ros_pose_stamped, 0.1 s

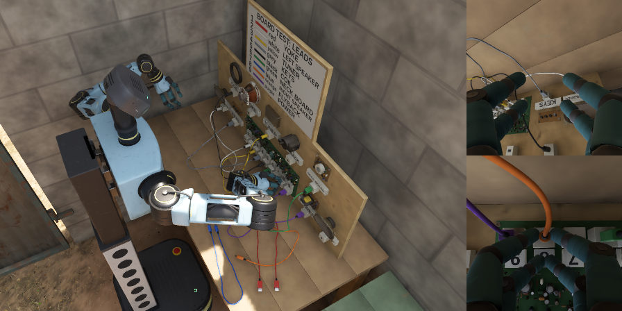R 548 -126 79, 84 0 -54, 1 100 0, 10, tips 18 -12 131, 19 14 131, -19 7 131, -19 -6 131. L 345 414 197, 41 -24 -88, 50 87 0, 40, tips 18 28 131, 19 -28 131, -19 -28 131, -19 28 131. Base. Camera -53 -878 1318, 31 58 -75, 88 -47 0
right_pose: {position: {x: 0.5482, y: -0.1259, z: 0.0785}, orientation: {x: 0.002, y: 0.878, z: -0.001, w: 0.478}}
right_gripper: {position: 0.0098}
right_thumb: {thumb_x: 0.0184, thumb_y: -0.0124, thumb_z: 0.1309}
right_index: {index_x: 0.0186, index_y: 0.0137, index_z: 0.1311}
right_middle: {middle_x: -0.0186, middle_y: 0.0069, middle_z: 0.1314}
right_ring: {ring_x: -0.0186, ring_y: -0.0061, ring_z: 0.1314}
left_pose: {position: {x: 0.3450, y: 0.4137, z: 0.1974}, orientation: {x: 0.252, y: 0.936, z: -0.064, w: 0.236}}
left_gripper: {position: 0.0400}
left_thumb: {thumb_x: 0.0181, thumb_y: 0.0281, thumb_z: 0.1314}
left_index: {index_x: 0.0186, index_y: -0.0282, index_z: 0.1311}
left_middle: {middle_x: -0.0186, middle_y: -0.0279, middle_z: 0.1308}
left_ring: {ring_x: -0.0186, ring_y: 0.0279, ring_z: 0.1311}
base: {forward: 0.0000, left: 0.0000, turn_left: 0.000}

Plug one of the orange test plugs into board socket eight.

right_pose: {position: {x: 0.5491, y: -0.1273, z: 0.0780}, orientation: {x: 0.002, y: 0.878, z: -0.001, w: 0.478}}
right_gripper: {position: 0.0000}
right_thumb: {thumb_x: 0.0183, thumb_y: 0.0046, thumb_z: 0.1229}
right_index: {index_x: 0.0186, index_y: -0.0123, index_z: 0.1171}
right_middle: {middle_x: -0.0186, middle_y: -0.0171, middle_z: 0.1164}
right_ring: {ring_x: -0.0186, ring_y: 0.0189, ring_z: 0.1154}
left_gripper: {position: 0.0404}
left_middle: {middle_x: -0.0186, middle_y: -0.0280, middle_z: 0.1308}
left_ring: {ring_x: -0.0186, ring_y: 0.0276, ring_z: 0.1313}
